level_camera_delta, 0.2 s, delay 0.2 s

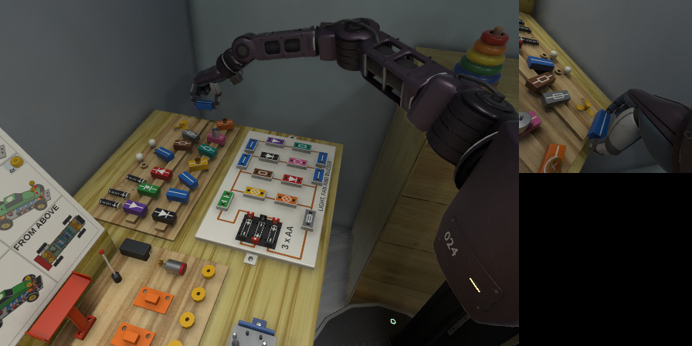R -146 490 782, -14 99 2, -98 -14 13, 27, tips 13 11 104, 12 65 105, 5 37 54, -8 33 49, -18 34 44. Base. Camera 568, 1 70 72, 100 -2 0

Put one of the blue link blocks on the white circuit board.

R539453476500513501486t501513498i501487498m500501498r500501499l500501499 B500500500
